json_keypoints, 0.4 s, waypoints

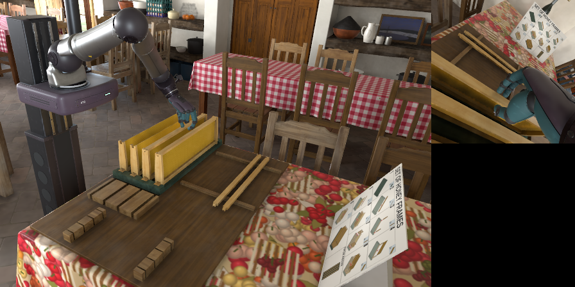R 404 270 959, 3 1 -100, 100 1 3, 23, tips 14 28 124, 24 66 125, 6 66 125, -10 41 60, -22 40 55. Base. Camera 1100 -802 1526, -41 79 -45, 88 48 5
{"arm": {"points": [401.3, 269.2, 1078.6, 383.0, 269.6, 958.1, 425.6, 270.2, 959.2], "thumb": [14.3, 28.0, 124.1], "index": [23.9, 65.6, 125.0], "middle": [6.1, 65.6, 124.8], "ring": [-9.9, 40.8, 60.4], "little": [-21.9, 40.2, 54.7]}, "base": [0.0, 0.0, 0.000]}

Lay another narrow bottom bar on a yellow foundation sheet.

{"arm": {"points": [572.2, 280.5, 1033.1, 551.5, 280.4, 912.9, 594.6, 280.6, 913.3], "thumb": [14.5, 27.8, 124.3], "index": [23.8, 66.0, 125.0], "middle": [6.1, 66.0, 124.8], "ring": [-9.9, 40.5, 66.2], "little": [-20.9, 39.7, 59.1]}, "base": [-0.1, 0.0, 0.000]}
